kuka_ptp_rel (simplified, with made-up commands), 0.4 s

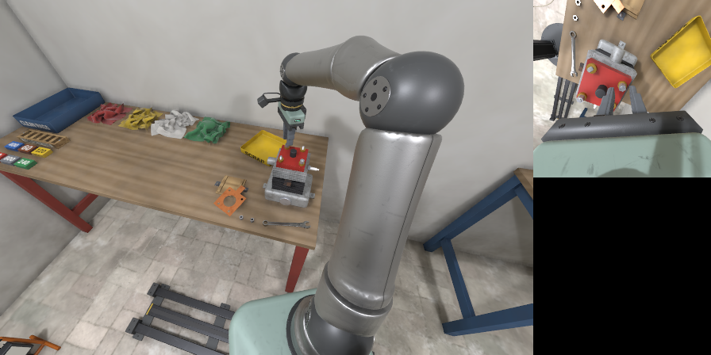R joints 27 23 31 91 -12 69 91, 558 -31 238, 0 1 -100, 99 10 0, 26. Torso joints 470. Head -10 48. Camera 10 137 680, 65 -11 -75, -17 -99 0

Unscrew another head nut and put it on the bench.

PTP_REL {A1 -0.30, A2 0.60, A3 -0.54, A4 1.74, A5 -0.42, A6 -2.61, A7 0.72}
